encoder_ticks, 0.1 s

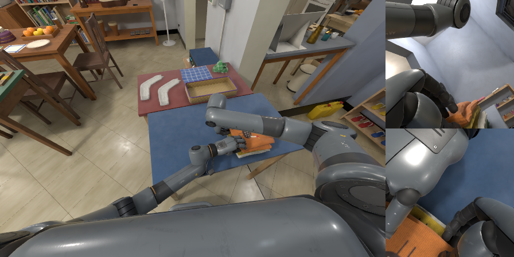R joints 44 52 -65 109 51 -96 -35, 494 -248 77, 12 -82 -57, -8 56 -82, 15, tips 17 31 123, 25 63 125, 6 63 124, -14 62 121. L joints 13 4 -60 73 -39 26 53, 377 -272 77, 11 -81 -57, -15 55 -82, 14, tips 17 -32 124, 25 -62 125, 6 -63 125, -14 -61 120. Torso joints 685. Camera 122 -8 649, 57 -6 -82, -10 -99 0
2547,2639,1304,3288,2625,951,1655,15,17,31,123,25,63,125,6,63,124,-14,62,121,2193,2092,1365,2876,1610,2342,2650,14,17,-32,124,25,-62,125,6,-63,125,-14,-61,120,685

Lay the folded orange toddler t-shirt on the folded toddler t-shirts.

2548,2634,1303,3288,2625,948,1658,23,17,27,124,26,66,125,6,66,124,-15,66,121,2191,2099,1365,2885,1609,2342,2652,23,17,-27,124,25,-66,124,6,-66,125,-15,-66,121,685
